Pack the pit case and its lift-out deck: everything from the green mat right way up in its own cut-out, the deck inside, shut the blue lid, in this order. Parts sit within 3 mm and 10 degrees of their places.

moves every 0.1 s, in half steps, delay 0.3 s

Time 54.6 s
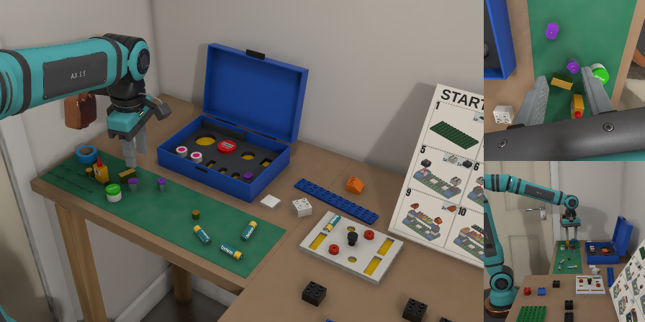C537 R442685492500600501470501405041

hold
hold
hold
R498514498
R498528500
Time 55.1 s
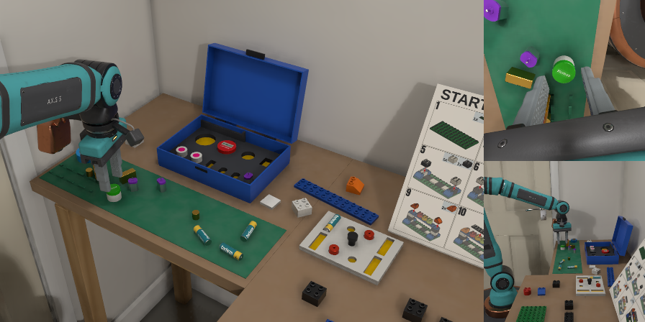C537 R432692485500600500470500405041

R498536500
R498530500
R498518498
R498508498500500498480
hold
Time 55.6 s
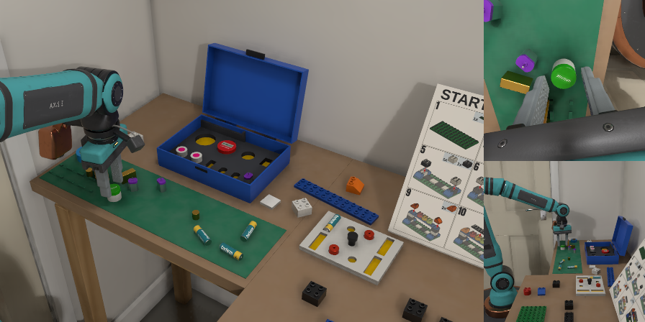C537 R431697485499600500470500405041

hold
hold
R500496500
R502480500500500502490
R508456503
R529426511500502500500
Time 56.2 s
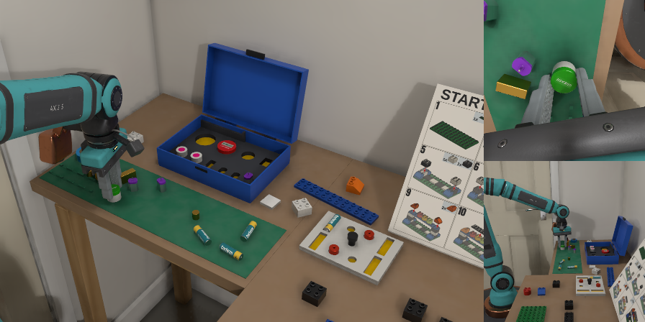C537 R431698485500600500470500405029

R555410522500506500500
R591422540500510500500
R620448555500512500500
R637476562500514498500
R645490564500516498500
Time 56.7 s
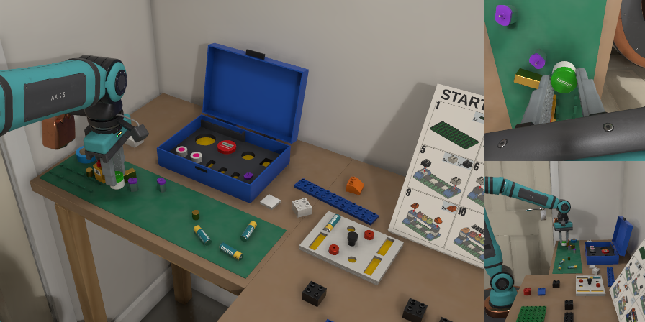C537 R435688487499600500469500405028

R646496562501516496500
R645498564500516498500
R643500563498514498500
R641504563500514498500
R639522563500514498500
